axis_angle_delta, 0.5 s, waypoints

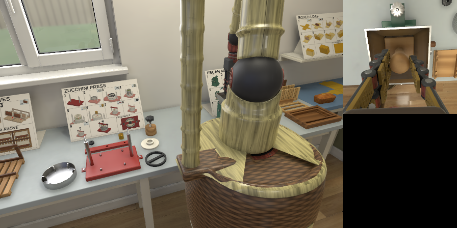R 535 -211 239, 1 0 -100, 7 -100 0, 32. Base. Camera -429 319 690, 86 -18 -48, -22 -97 -4

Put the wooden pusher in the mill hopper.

position: 0.0 0.1 0.0; rotation: -0.06 0.97 0.22 0.1; gripper: 5.2
base: 0.0 0.0 0.0
